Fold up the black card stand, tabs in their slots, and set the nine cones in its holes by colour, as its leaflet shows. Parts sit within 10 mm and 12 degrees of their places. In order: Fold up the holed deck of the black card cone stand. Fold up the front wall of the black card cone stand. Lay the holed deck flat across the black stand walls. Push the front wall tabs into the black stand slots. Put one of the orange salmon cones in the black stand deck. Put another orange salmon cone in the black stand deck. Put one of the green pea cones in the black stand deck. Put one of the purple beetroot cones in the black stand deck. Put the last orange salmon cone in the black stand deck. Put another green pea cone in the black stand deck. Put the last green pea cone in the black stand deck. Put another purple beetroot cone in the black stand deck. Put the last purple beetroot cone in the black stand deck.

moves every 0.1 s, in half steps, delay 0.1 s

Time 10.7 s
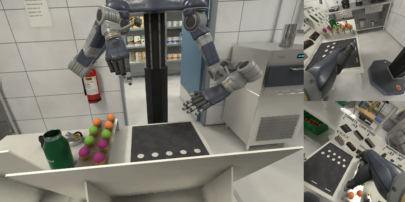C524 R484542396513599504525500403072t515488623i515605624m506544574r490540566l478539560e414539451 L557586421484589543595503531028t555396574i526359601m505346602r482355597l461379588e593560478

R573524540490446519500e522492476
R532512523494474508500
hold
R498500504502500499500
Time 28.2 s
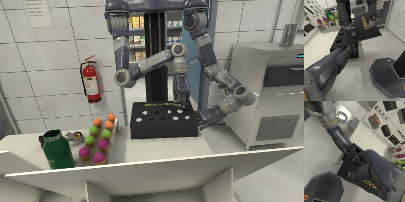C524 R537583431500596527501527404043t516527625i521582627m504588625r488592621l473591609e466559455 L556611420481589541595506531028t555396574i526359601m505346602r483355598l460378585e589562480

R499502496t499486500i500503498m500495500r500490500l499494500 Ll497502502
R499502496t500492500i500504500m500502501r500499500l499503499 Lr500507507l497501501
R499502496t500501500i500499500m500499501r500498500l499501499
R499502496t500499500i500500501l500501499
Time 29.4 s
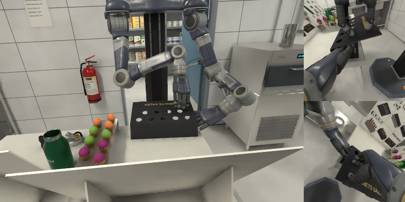C524 R537585428500599515501515401045t516519624i521578625m504580625r488582622l473584609e464560456 L556611420481589541595506531028t555396574i526360601m505346602r483355598l460377585e589562480

R499510508472500498500t500495500i500501500m500501500
R499508508472500498500t500496500 Lr499507507
R499508508470500499500t500496500l500501500
R498508507470500502500
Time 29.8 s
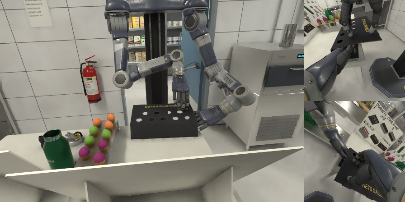C524 R537587429500600493501493400054t515513624i521582625m504581625r488582622l473584609e461562461 L556611420481589541595506531028t554396575i526360601m505346602r482355597l460377585e589562480

R498510507472500500500t500496500m500501500r500501500e491506511 Ll497501501
R498512507470500499500
R498512504470500499500t500496500i500501500m500501500 Lr499508508l497503502
R498512504472500500500 Lt503499497l497504503
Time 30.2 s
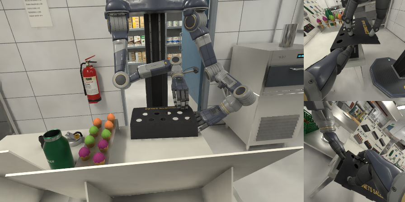C524 R537588429501596471501471404055t515511624i521582625m504582625r488582621l473585609e459564465 L556611420481590541595506531028t552396576i526360601m505346602r483354596l460376584e589562480

R498512501472500500500t501496500m500501500r500501500l500501500 Li500497496l497503502
R499514498470500499500i500501500 Lt506500497i500497495
R498516494470500499500t501495501i500502500m500502500r500502500l500502500 Lt505500497r498508509
R497516484469502500500l500501500 Lr498509509
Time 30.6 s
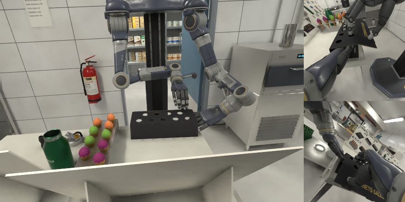C524 R537590429501587451501451413057t514510624i521583625m504583625r487583621l473586609e458565467 L556611420481589541595506531027t552395575i526359601m505346602r483354596l460377584e589562480

R498516473472502500500i500501500e506494485 Lt505500497l497503503
R498512460476500499500t502499500e503490479
R497508450479500500500 Lt506501497l497503503
R497504453484502500500t502502500 Lt507501497l497503503
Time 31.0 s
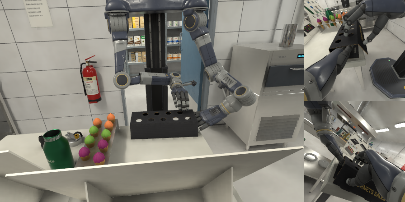C524 R537592423501575434501434425064t514505625i521584625m504584625r487585621l473587609e459564465 L556611420481589541595506531027t552395574i526359600m505346602r483355597l460377585e589562479

R498500463490502501500t502503500 Lt508502498r498508508l497503503
R499500477 Lt508503499
Rt502506500 Lt510504500
Rt502508500 Lt512505500r497507507
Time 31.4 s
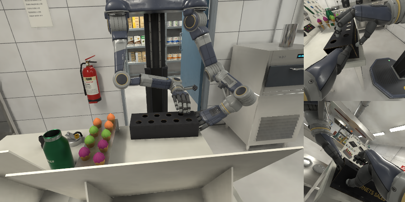C524 R537592416501571429501429429066t515503624i521584625m504584625r487585621l473587609e459563463 L556611420481589541595506531026t551393573i526359600m505346602r483356598l460378585e589561479

R496500493t502509500 Lt511505501
R496502493t502510501 Lt511505501l497502502
R498508491500502500500t502510501 L501508507t513506502
R498514491503502500500t502511501 L501512507
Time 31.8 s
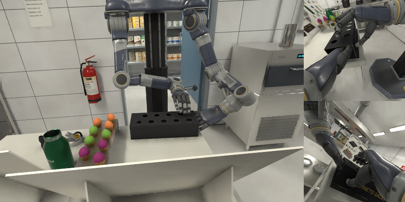C524 R537592416501571429501429429064t515505624i521584625m504584625r487585621l473587609e459563463 L556611420481589542595506531026t552394573i526359600m505346602r483356598l460378586e589561479

R496518493504500499500t502510500 L501512507r496506506
R496520493504500499500t503510500 L499514508l497502502
R498520491506502500500 L501514507t515507501
R498518491 L501514507t516507500l496503502
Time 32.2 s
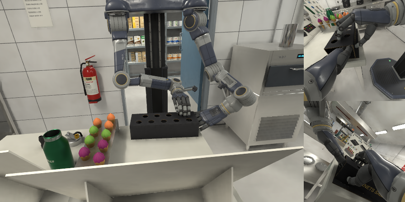C524 R537595416502573432501432427058t515511624i521584625m504584625r487585621l473587609e459563464 L556611420480589541595507532027t550394574i526359600m505346602r484355598l461377585e589562479

R498514491503502500500t502504500 Lt517507500
R497512490 Lt519508500r494507508
Rt502502501m500497501 Lt519508499l495504503
Rt502501501i500498501m500496501 Lt520508499r493508508l495503503
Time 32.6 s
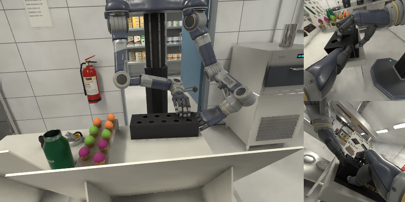C524 R537597417501575433501433426058t515513624i521585625m504587625r487585621l473587609e459563464 L556612420480590540594507532027t550395575i526359600m505346602r484354597l461376584e589562479

R497512490t502501501 L499512508r492507507
R498514488508502501500t502501500i500497500m500495500 Lt521508499l494502502
R497516487516502500500t502500500m500495501 Lr491507507l494504504
R497518487518500500500t501502500i501500500m500498501r500497500l500497500 Lt521509498r491507507
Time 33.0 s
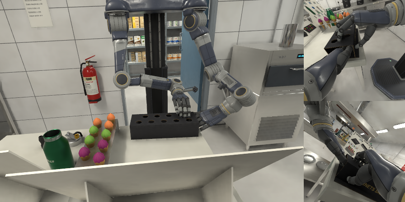C524 R538597417501575434501434425059t515512625i521585626m504586625r487585621l473587609e459563464 L556612420480590540594507532027t550395575i526359600m505346602r484354597l461376584e589562479

R498522488521500500500t500506499i500499500l500496500 Lt523510498r491507507l493505504
R498526488523502502500t500507499i500498500m500497500r500497500 Lt522509498
R498528486523502502500r500499500 L500512506t523510497r491507507l494505504
hold
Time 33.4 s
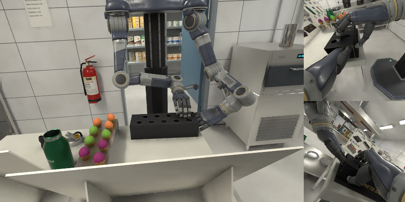C524 R538596417501580441501441420059t515514624i520586625m503589625r487584621l473583609e459563464 L556612420480590540594507532027t549395575i526359600m505346602r483354597l460376584e589562479

R497530487514500501500t500501500i501498501m501496501 Lr491507506l494505505
Rt500500501r500499500 Lt525512497
Rt500499500i501498501r500499500 Lt527513497r490507506
Rt500499500m501496501 L501510507t528513497i500498497r491509508
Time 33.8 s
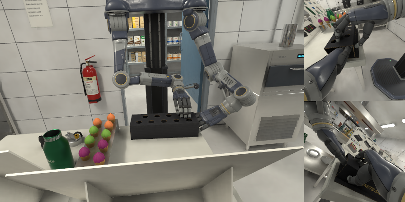C524 R538596416501582443501443418060t515513625i520587625m503590624r487585621l473583609e459563464 L556612420480590540594507532026t550394575i526359600m505346602r483355597l460376584e589562479

Rt500502499i501496500m501495501 L511502507t528514497i500500499r490509508l494505504
Rt500505499i501495500m501494501 L524496506t528513497
Rt500505500 L539492506i500500499
R495524491i500495501 L556490508t526512496i501496495l495506505
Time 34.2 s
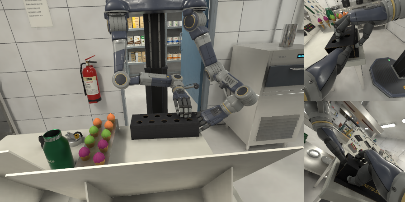C524 R538596416502582443501443418060t516514624i521588625m505590624r487586621l473583609e459563463 L558611420481589541595505531026t550395575i526361602m505346602r481355597l459377585e590561479

R492510496t500501501i499496501m499495502r500499501l500502500 L575492508t529513496e531484497
R493492501t499495500i499499501m499497502r500502501l500503501 L584492510t527513496l498502502
R494472505t499491500i500501501m499498501r500504500l500508499e496496493 L586486509t495497500r498507507l504498499
R495450512t500491500i500503500m500501500r500505500l500506499e499494490 L578470512t486492502r502501501l505496497
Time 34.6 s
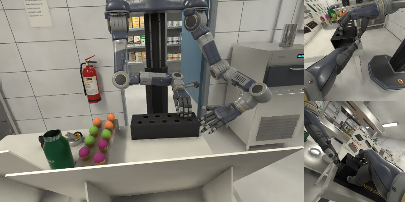C524 R538595417500584446501446416060t515512625i521586626m504587626r487586622l473586610e459564464 L575609421482589543595504531039t578407571i527360601m505346602r474362603l454382589e595558478

R495430519t500491500i500505500m500505500r500506500l500507498e504494489 L572452520t484492502r506494495l505496497
R495424522l500504499e510494487 L563444525t486494502r507492493l502497497
R499440517t500495500i500504500m500505500r500504500l500504499 L546456521t493497501r506494495
R501464510i500503500 L529472512t495498501e523484502
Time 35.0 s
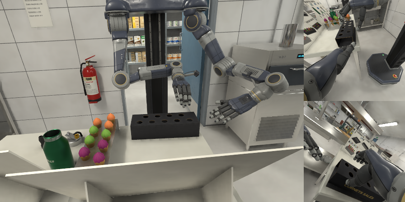C524 R537580420500585447501447415075t515502625i521592626m504592626r487592622l473594608e459562461 L590599424483589543595503531029t559397574i527360601m505346602r480356599l460377585e602555479

R498482504 L515484506t497499500e521484500
R497490503 L507492502t499500500e516488500
R497494503 Lt499500500r500500499e511492501
L498498504
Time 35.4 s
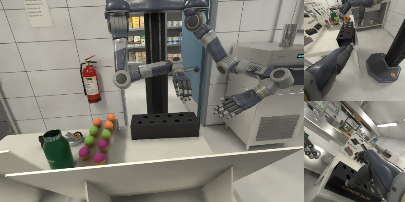C524 R538576421500585447501447415080t515499625i521594626m504594626r487594622l473594607e461562460 L594596425483589543595503531028t555396574i527360601m505346602r483355598l460377585e606552480

Lr500500499e510492499
hold
hold
R497500503 L498500501
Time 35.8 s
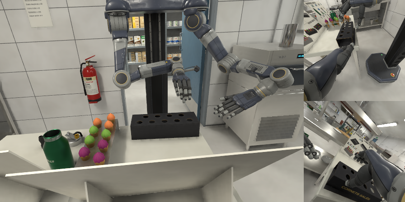C524 R538576421500585447501447415080t515499625i521594626m504594626r487594622l473594607e461561460 L594596426483589543595503531028t555396574i527360601m505346602r483355597l460377585e608551481

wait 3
Rt500499500i500502500m500501500r500498500
Rt500495500i501506500m501504500r500479496l500492502
Rt500491499i502506500m502508500r501458480l504464498
Rt500490499i502506500m502510500r502452457l507446476
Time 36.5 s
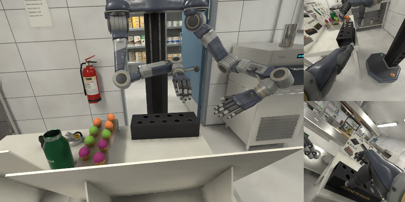C524 R538576421500585447501447415086t515496625i521599626m504597626r487581620l473588610e461562460 L594596425483589543595503531028t555396574i527359601m505346602r483355597l460377585e608551481

Ri502506499m502508500r503468454l505457453
Rr501488469l502482457
Rr501498488
Rl500502492
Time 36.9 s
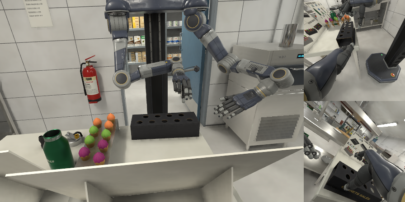C524 R538576421500585447501447415096t515488623i524605625m506606626r490540571l479537565e461562460 L594596425483589543595503531028t555396574i527359601m505346602r483355597l460377585e608551481

Rr500500498
Rt500502501i500498501m500498500r500500498l500501497
R498496504r500500498
R498494504t500504502i500496501m500496500r500501497
Rt500506502i500499500m499500500
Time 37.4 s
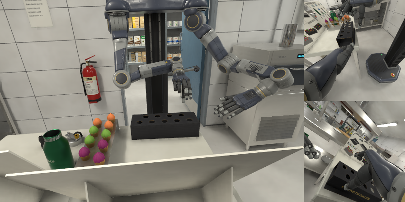C524 R538576421500585447501447415096t515489623i524604625m507605626r490540568l479539560e461562460 L594596425483589543595503531028t555396574i527359601m505346602r483355597l460377585e608551481

R498496504t500513502i500498500m500497500r500500497l500500499
R498494504t500504500i500500499m500496500r500500499l501500500
R497494503t500501499i500501499
R497496503t500498499m500496500r500500501l500500501
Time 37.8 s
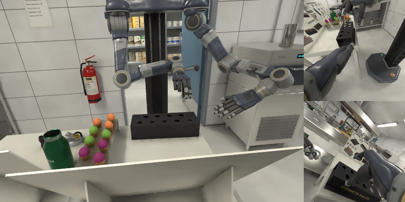C524 R538575422500585447501447415084t515500626i523596627m506601626r490540565l479539559e461561460 L594596425483589543595503531028t555396574i527359601m505346602r483355597l460377585e608551481

R495496504t500502500i500498498m500496500
R497496505t500503500m500496500
R495496504t500504500i501497498m500496500
R497496503t500504500m500496500
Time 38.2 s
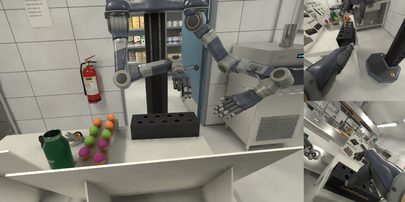C524 R537574422500585447501447415080t515499625i523593626m506596626r490540566l478539560e461561460 L594596425483589543595503531028t555396574i527359601m505346602r483355597l460377585e608551481

R497496503t500504500i500496500m500495500
R495496504t500504500i500496500m500495500
R495494504t500504500i500495500m500495500
R495496504t500504500i500496500m500495500
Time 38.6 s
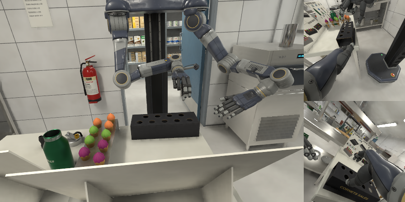C524 R537573422500585447501447415071t515504625i524589626m506591626r490540566l478539560e461562460 L594596425483589543595503531028t555396574i527359600m505346602r483355597l460377585e608551481

R494496502t500507500i500497500r500500499l501500499
R493496504t499500500r500500499l501500500
R493496504t500503500i500495500m500495500r500500499
R491496502502500499500t500502500i500498500m500498500
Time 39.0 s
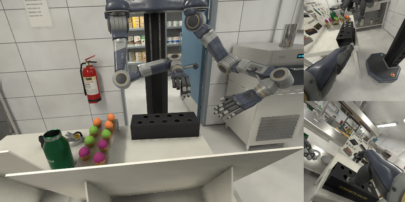C524 R536573423500585447501447415061t515509625i524586625m506586626r490540566l479539559e460562460 L594596425483589543595503531028t555396574i527359600m505346602r483355597l460377585e608551481

R490496501t501511499i500496500m500495499r500500498l500500499
R488496502t500504500i500496500m500496500r500500501l500500501
R480496501t500499500i500499500m500499500r500500501l500500501
R463498497503502500500t500507499i500495499m500495499r500501500l500500499
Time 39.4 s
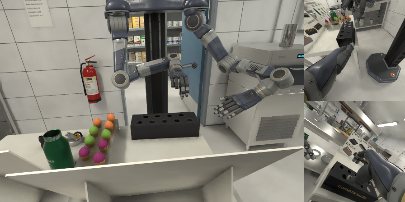C524 R535572423501585448501448415050t515516624i524581625m506581625r490540565l479539559e459562461 L594596425483589543595503531028t555396574i527359600m505346602r483355597l460377585e608551481

R444498492t500501500i500498500m500498500r500501500l500500499e451508520
R430498491503502500500t500505500i500497500m500497500e434498506
R420500489506502500500t500497500i500501500m500501500r500500501l500500501e423484489
R409500485506502500500m500501500e408470481
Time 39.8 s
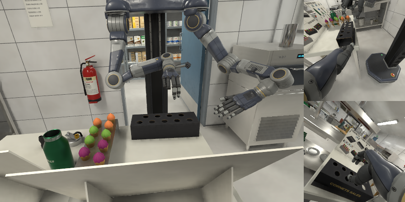C524 R524572421500586450500450414045t515517624i524578625m506578625r490541566l479539559e448563464 L594596426483589543595503531028t555396574i527359600m505346602r483355597l460377585e608551481

R398502484506502500500i500501500
R393502485508504501500e392456499
R393502485508504501500e391446508
R395502487507502499500
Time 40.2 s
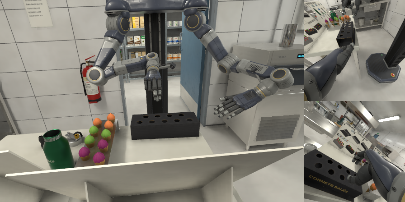C524 R502572418500589454499454411048t515515624i524579625m506579625r490541566l478539560e425555462 L594596425483589543595503531028t555396574i527359600m505346602r483355597l460377585e608551481

R393502485506502500500
R395500484507504502500
R396500485508504501500
R398502487507502499500
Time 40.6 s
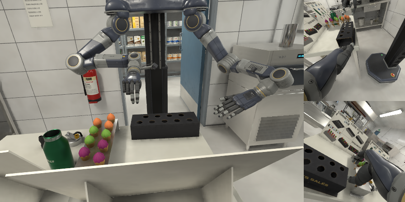C524 R479573414499591458497458409048t515515624i524578625m506579625r490541566l478539560e401537467 L594596425483589543595503531028t555396574i527359600m505346602r483355597l460377585e608551481

R399502486506502500500e432400559
R419500490506502500500e459420545
R447500493e476448531
R471500496
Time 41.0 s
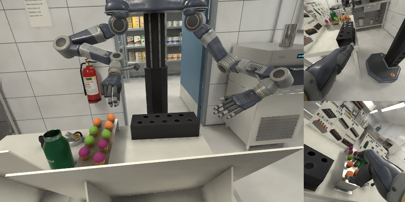C524 R458574412498593463496463407048t515515624i524578625m506579625r490541566l478539560e387517480 L594596426483589543595503531028t555396574i527359600m505346602r483355597l460377585e608551481

R483498499501502502500
R493498501
R496500501500500500500
hold
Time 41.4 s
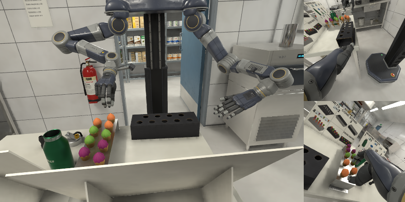C524 R453574411498593464495464407048t515515624i524578625m506579625r490541566l478539560e385513482 L594596425483589543595503531028t555396574i527359600m505346602r483355597l460377585e608551481

hold
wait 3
R501500502
hold
hold
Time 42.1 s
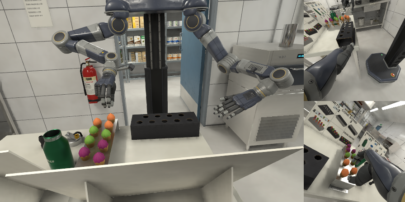C524 R453574411498593464495464407048t515515624i524578625m506579625r490541566l478539560e385513483 L594596425483589543595503531029t555396574i527359600m505346602r483355597l460377585e608551481

R502520499 Li500500499
R500542494
R499548493500498500500
R499542493 Li500496495
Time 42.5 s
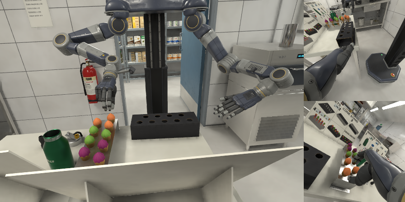C524 R453579410498593464495464407048t515515624i524578625m506579625r490541566l478539560e386516483 L594596426483589543595503531028t555396574i526361602m505346602r483355597l460377585e608551481

R500534494
R500526497e506512492
R500512500
hold
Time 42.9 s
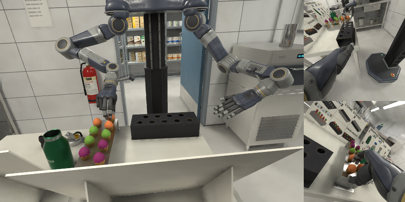C524 R453587408498593464496464407048t515515624i524578625m506579625r490541566l478539560e388521482 L594596425483589543595503531028t555396574i526360601m505346602r483355597l460377585e608551481

hold
Rt500508500i500492500m500492500
Rt500512500i500488500m500488500
Rt500512500i500488500m500488500
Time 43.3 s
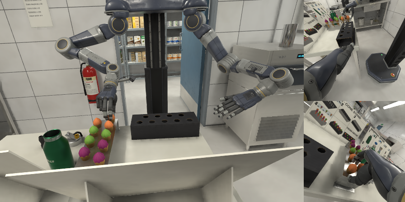C524 R453587408498593464496464407041t515519624i524574625m506575625r490541566l478539560e388521482 L594596425483589543595503531028t555396574i526359601m505346602r483355597l460377585e608551481

Rt500501500i500499500m500499500
Rt500502499i499499499m500500499r500500498l501500498
Rt500504499m500499499r500500497
R500494503t500506499i500496499m500497499l501500497
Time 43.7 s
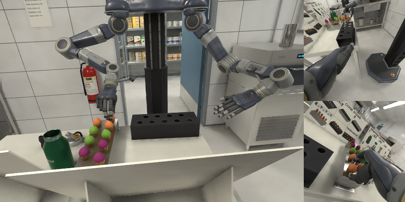C524 R453587408498593464496464407030t515524624i524569625m506570625r490541566l479539559e388520482 L594596425483589543595503531028t555396574i526359601m505346602r483355597l460377585e608551481

R498480501r500500497l501500497
R500456500m500497500r500500497
R501428502r500500497l500500498
R517418501t501505499i499497500r500500497l500500498e492458472
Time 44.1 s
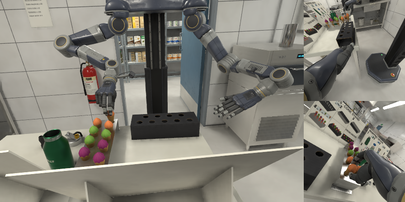C524 R453580408498593464496464407027t515526624i524568625m506568625r490541562l479539555e387518482 L594596425483589543595503531028t555396574i526359601m505346602r483355597l460377585e608551481

R547424500500496500500m500497499l500501498
R577446498500494500500i499496500r500501498
R597476497498494501500e552558404
R605496495497494500500t500506499r499501498l500501499e573570400
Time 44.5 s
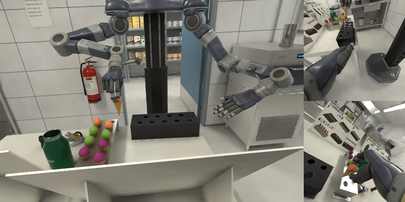C524 R466566407499593464498464407027t515526624i524568625m506568625r490541559l479540553e388515471 L594596426483589543595503531028t555396574i526359601m505346602r483355597l460377585e608551481

R608500495499494498500e585568408
R608500498500492500500e592558417
R607500499498492501500e599550428
R607498499497492500500e602540438
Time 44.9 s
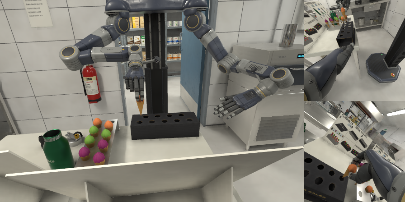C524 R490566406501593464504464407026t515526624i524568626m506567625r490542558l478541552e406529450 L594596425483589543595503531028t555396574i526359601m505346602r483355597l460377585e608551481

R607498499499492498500e603530445
R607500496499492498500e603520452
R607500496499492498500e603514461
R605500498499492498500e601508470
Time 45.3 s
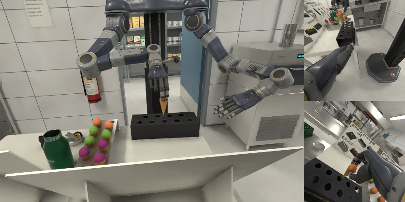C524 R514566405503593463509463407026t515526624i524568626m506568625r490542558l478541552e429536438 L594596425483589543595503531028t555396574i526359601m505346602r483355597l460377585e608551481

R605498498497492500500e597500476
R588502499497494500500e580496483
R555512501499496498500
R528514500499496498500
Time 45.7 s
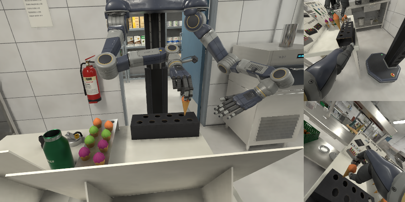C524 R535567404504593463513463408026t515526624i524568626m506568625r490542558l478541552e451537432 L594596425483589543595503531028t555396574i526359600m505346602r483355597l460377585e608551481

R513508500
R504504502
hold
hold
